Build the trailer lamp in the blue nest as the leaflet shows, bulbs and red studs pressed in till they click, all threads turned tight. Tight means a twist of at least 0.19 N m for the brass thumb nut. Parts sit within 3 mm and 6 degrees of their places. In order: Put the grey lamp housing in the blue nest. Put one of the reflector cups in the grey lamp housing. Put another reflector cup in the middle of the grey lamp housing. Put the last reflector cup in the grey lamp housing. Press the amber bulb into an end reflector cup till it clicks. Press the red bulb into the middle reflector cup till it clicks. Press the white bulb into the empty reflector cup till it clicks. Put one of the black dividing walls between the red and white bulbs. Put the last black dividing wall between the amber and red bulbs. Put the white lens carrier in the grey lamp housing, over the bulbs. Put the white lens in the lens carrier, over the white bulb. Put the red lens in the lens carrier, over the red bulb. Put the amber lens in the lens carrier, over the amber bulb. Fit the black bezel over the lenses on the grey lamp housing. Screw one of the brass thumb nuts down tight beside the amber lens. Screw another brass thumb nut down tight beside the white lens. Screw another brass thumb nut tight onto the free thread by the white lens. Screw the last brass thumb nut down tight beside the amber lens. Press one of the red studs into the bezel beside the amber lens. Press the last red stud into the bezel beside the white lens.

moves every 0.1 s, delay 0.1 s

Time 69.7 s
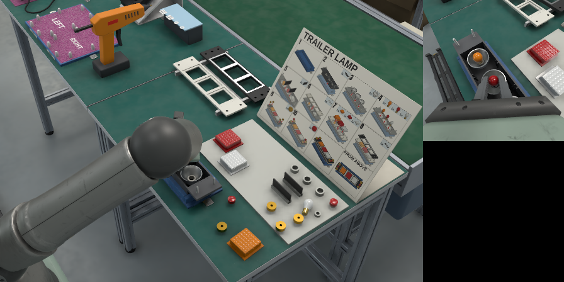C545 R480760499493576565600501509023e482651398

R500514500
R500508500
R500502500
R500498500
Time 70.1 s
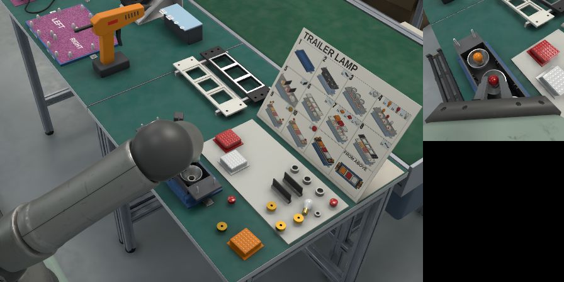C545 R480760499493576565600502509023e482650398

R500495500
hold
R500497500
hold
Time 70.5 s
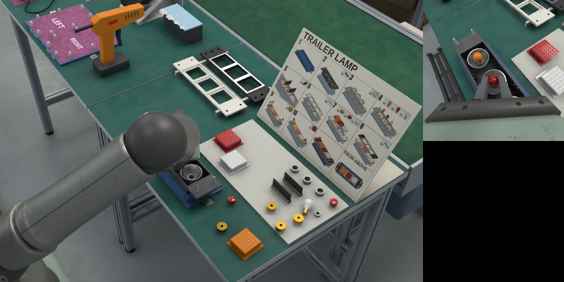C545 R480759499493577563600502509023e480648400

hold
hold
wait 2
R500502500
R500504500500500500510
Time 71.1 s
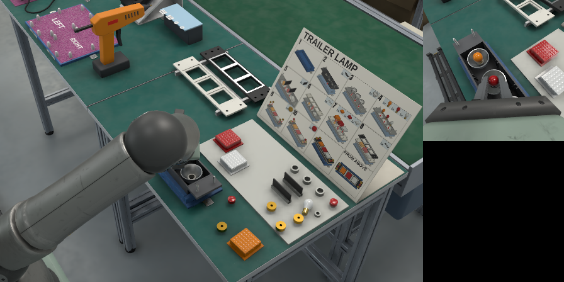C545 R480759499493577563600502509023e480648399

R500503500500500500504
hold
hold
hold
hold
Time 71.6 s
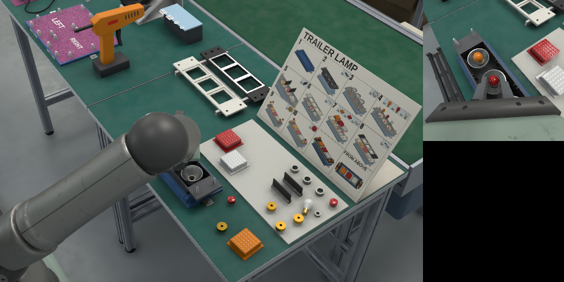C545 R480760499493577563600502509027e481649400

R500486500
R503473499
R517475493496502501500e476473503
R535485487491505503500
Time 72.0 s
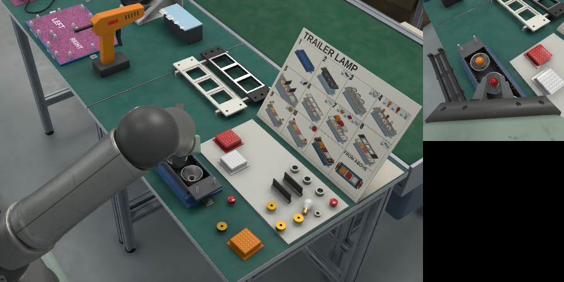C545 R483752497493579562600503507027e474641399

R545491484489506503500
R549495480489507503507
R551498480488508503500
R552500480487508502500
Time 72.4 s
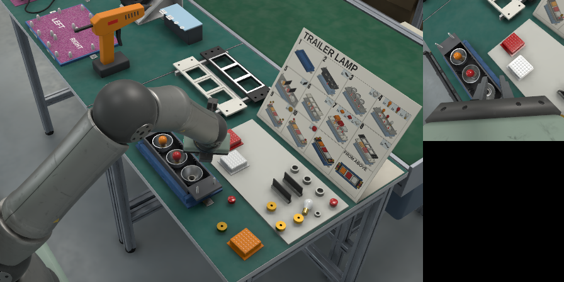C545 R502749490494586550600508497034e468637405

R551502480488508502500
R551503479488508502500
R551503479488508501500
R550503481488508500500
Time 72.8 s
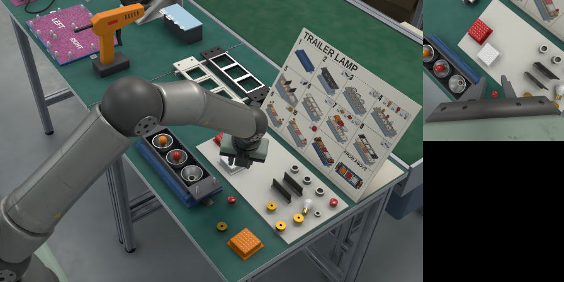C545 R525750480496594534598510484034e470641413

R551504480488508500500
R551506480488509500500
R551507480488509500500
R549507481489508499500
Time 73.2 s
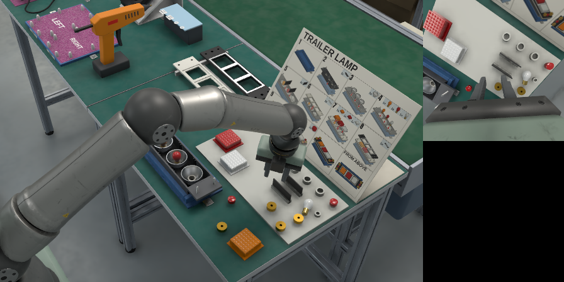C545 R547752471498599516595507469034e477653420

R544508483490507499500
R537509485492506499500
R525510491495504498500
R514508495497502498500
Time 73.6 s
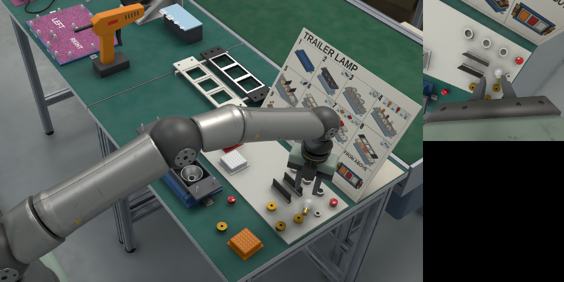C545 R565756463499600502591502459034e486673424

R506504498499501499500
hold
hold
hold
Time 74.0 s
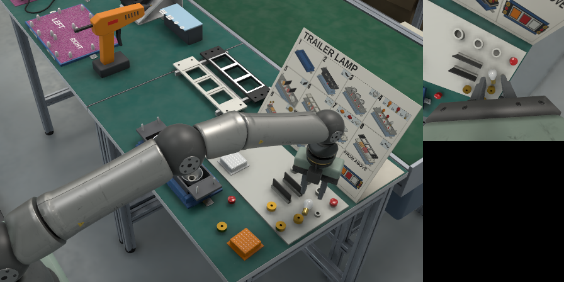C545 R567757462500600500591500458034e487679425

hold
R499509501
R498519501
R498521501
R499517500
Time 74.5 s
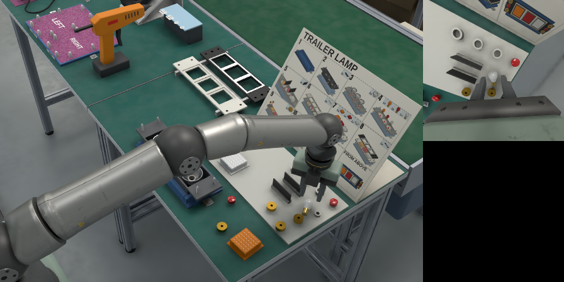C545 R567763463500600500591500458034e488681425

R500514500
R500512500
R500506500
hold
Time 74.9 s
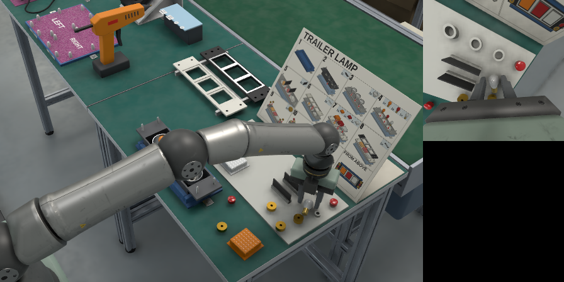C545 R567768463500600500591500458034e488683425

hold
R500500500499500500497
hold
R500500500500500500497
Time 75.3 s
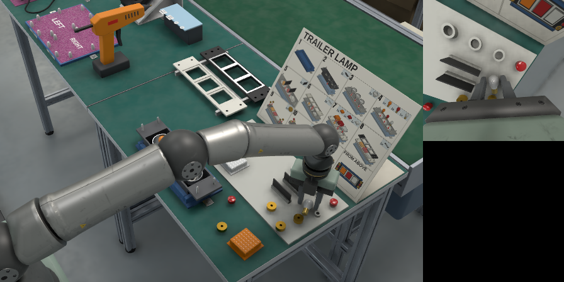C545 R567768463500600500591500458031e488683426

hold
R500500500500500500497
hold
R500500500500500500497
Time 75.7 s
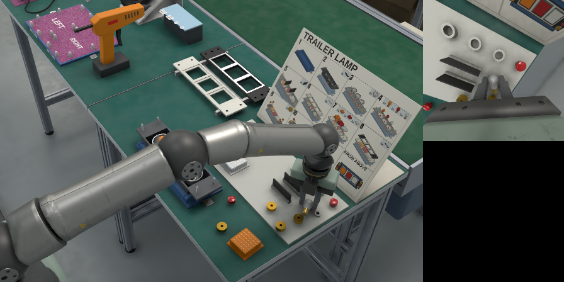C545 R567768463500600500591500458025e488683426

hold
R500500500500500500497
R500500500500500500497
R500500500500500500497
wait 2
R500490500
R499479500500501500500
R495476502500508500500
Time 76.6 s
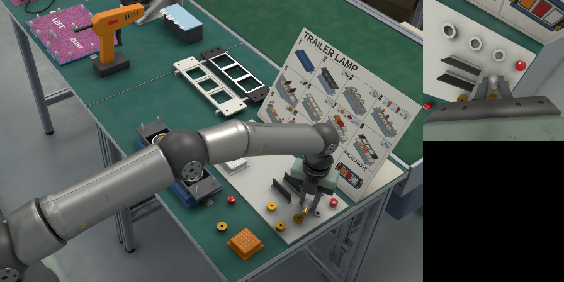C545 R567765463500600500591500458024e488680425

R491479505500516500500
R486483509500524500500
R481487511500531501500
R479492512500535501500
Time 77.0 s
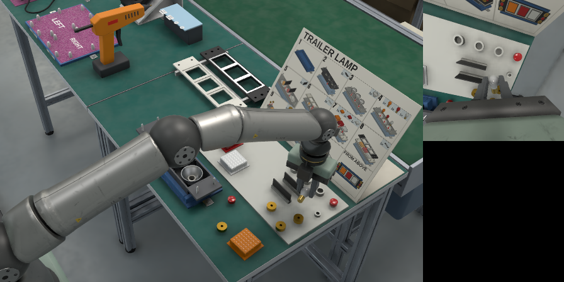C545 R563757465501600500578500438024e484673427

R478494512500537500500
R477496512500538500500
R478498512500538500500
R478500512500538500500
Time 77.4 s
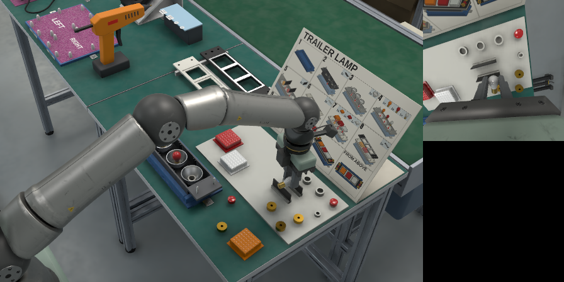C545 R553754470500600500533500406024e477665432

R478501513500538500500
R478502512500537500500
R478504512500537500500
R479506512500536501500e481498518
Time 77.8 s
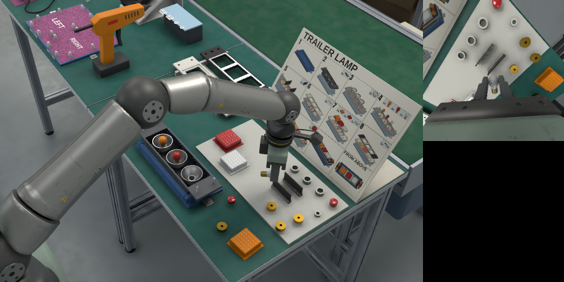C545 R542755477500600500468500405024e467659440

R481509511500534500500e483501518
R483511509500529500500
R486512507500524500500
R490516506500517500500
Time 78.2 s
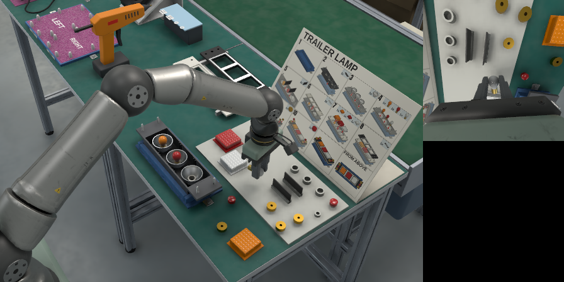C545 R534759481500600500427500431024e461660447

R493520504500511500500
R497519501500506500500
R499514500
R500507500
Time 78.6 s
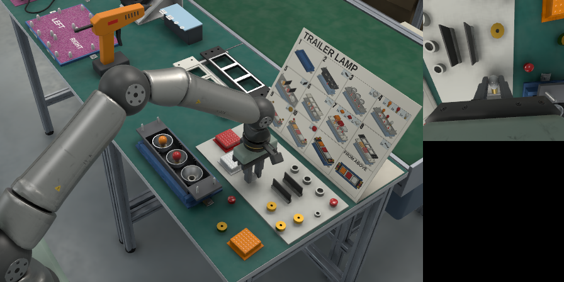C545 R531767483500600500418500443024e460663449

hold
R500500500
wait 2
R500500500500500500512
hold
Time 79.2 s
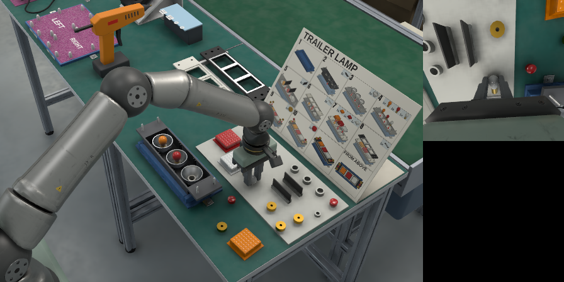C545 R531768483500600500418500443025e461664450

hold
hold
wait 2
R500489500
R500479500501500501500
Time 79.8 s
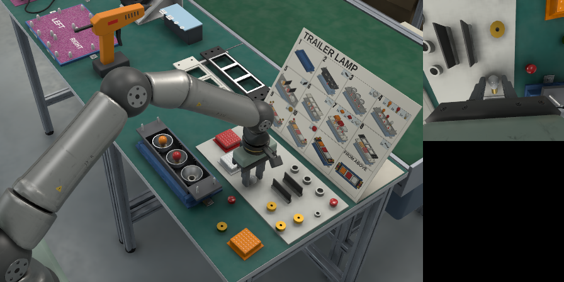C545 R531767483500600500418500443036e460663449

R501479498506500504500
R503485496511500508500
R504489495514500510500
R504492496515500511500
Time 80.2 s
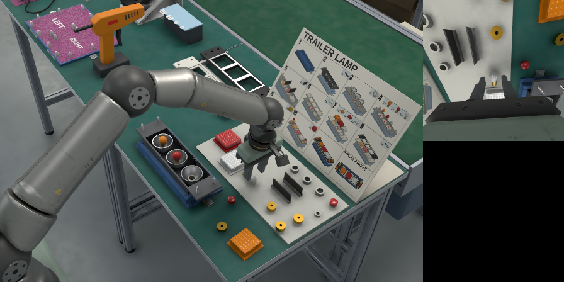C545 R532759481490598515418500443036e466658441

R504496496515500511500
R504497495515500511500
R503498494515500511500
R503499494515500511500
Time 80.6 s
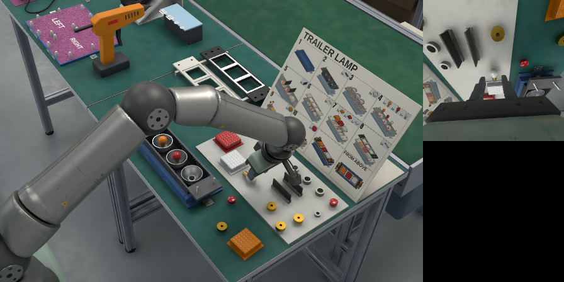C545 R534757480476591534418500443036e473659432

R503501495515500511500
R503503495513500510500
R503505497510500507500
R502506498506500504500
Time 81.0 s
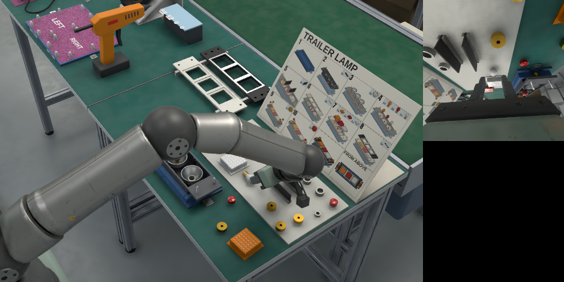C545 R535759477463576553418500443036e484666420

R501504499503500502500
hold
hold
hold
hold
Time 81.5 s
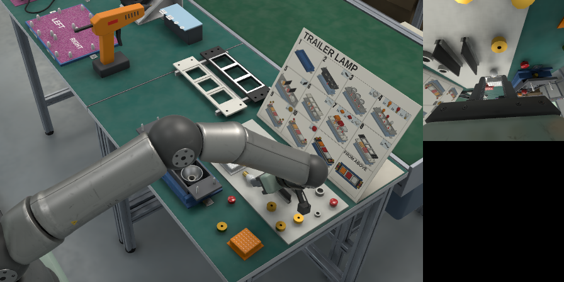C545 R536760477462574555418500443036e486668419

R496508506
R492515511
R491516511
R493513509
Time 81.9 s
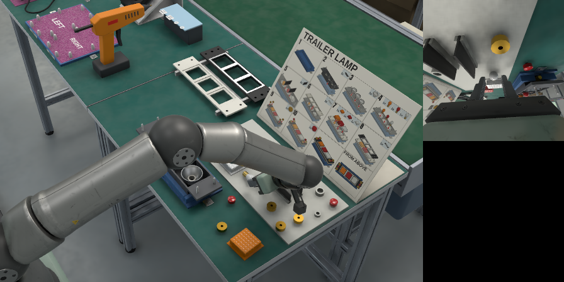C545 R533765481461574555418500443036e486670421

R495510508
R496508506
R497504503
hold
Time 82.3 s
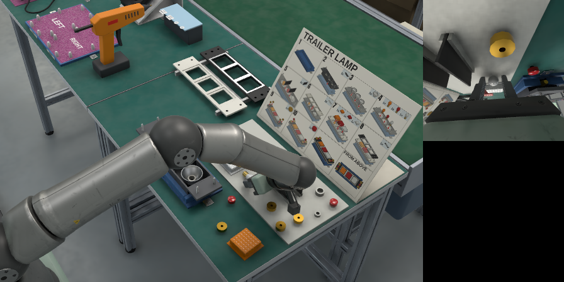C545 R531768483462574555418500443036e486672423

hold
R500500500500500500464
hold
hold
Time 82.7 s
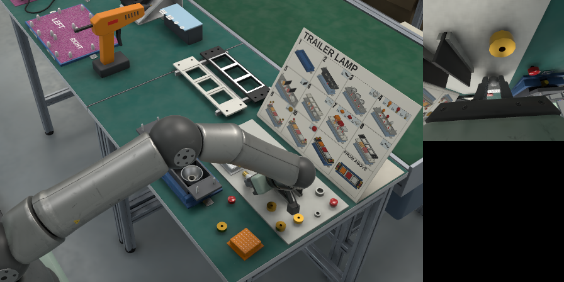C545 R531768483462574555418500443023e486672423

hold
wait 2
R500486500
R499472500499500499500
R494466500499498494500
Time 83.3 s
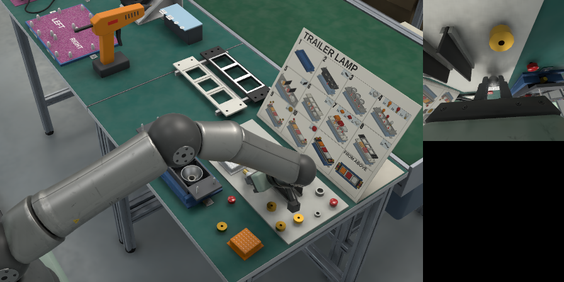C545 R531762483462575555418500443023e484667422

R489469500499495488500
R484476499497492481500
R480483500496490477500
R478489500495490475500
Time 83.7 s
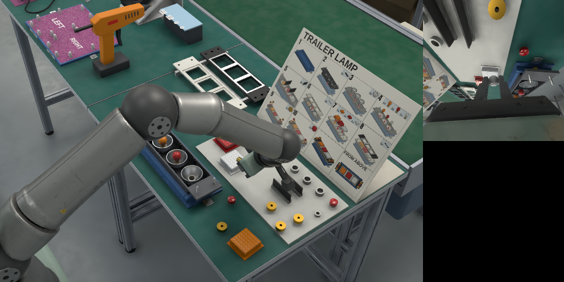C545 R525752483475583550425516436023e475653423

R479493499493489475500
R479495500492489476500
R479496500492489477500
R479497499491488477500
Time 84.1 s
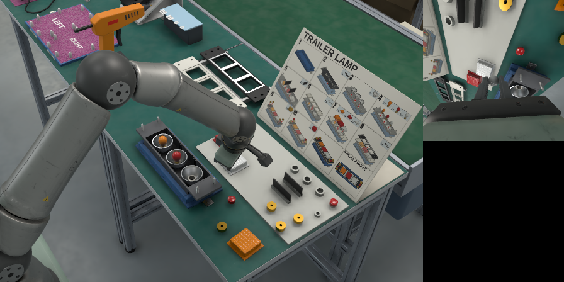C545 R516749483501592538447533422023e458637425

R479498499490488477500
R478500500488489478500
R479500499487489479500
R479501500487489479500
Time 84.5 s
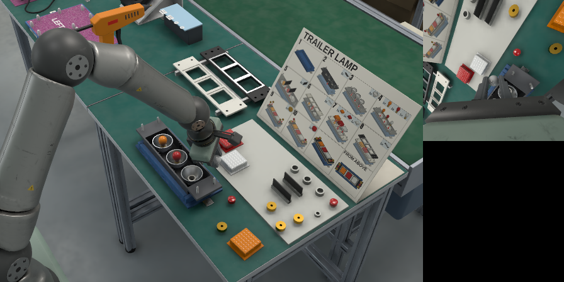C545 R506748483528593525475532409023e440630430

R480503499487489480500e444506532
R480504500486490481500e440514535
R481505500485491482500
R483505500487493484500
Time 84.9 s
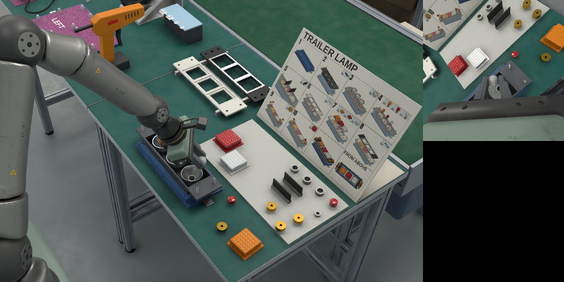C545 R496750483553584511501513401023e409635448

R487506500489495487500
R492508499493496492500
R495508500496498495500
R498505499
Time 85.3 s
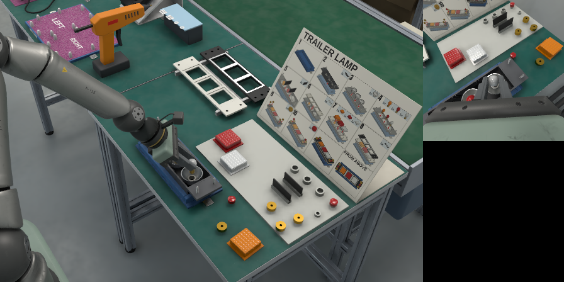C545 R492752483563577506508501400023e394643456

hold
hold
hold
hold
hold
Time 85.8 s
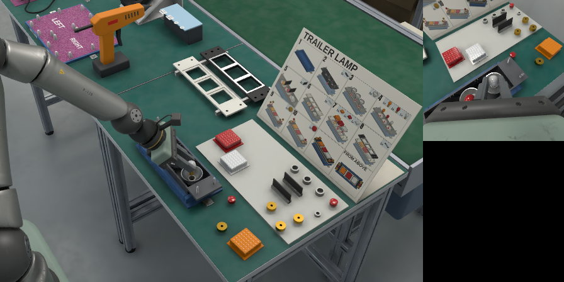C545 R491753483564576505508500400023e391646458

hold
R500508500500499501500
R500515500
R500514500500500501500
R499510500
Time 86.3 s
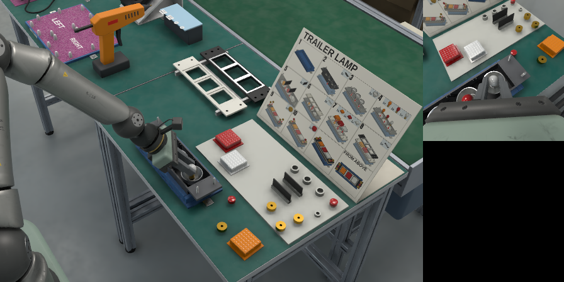C545 R491758483563577506508501400023e393648460

R500506500
hold
hold
R500503500
R500507500
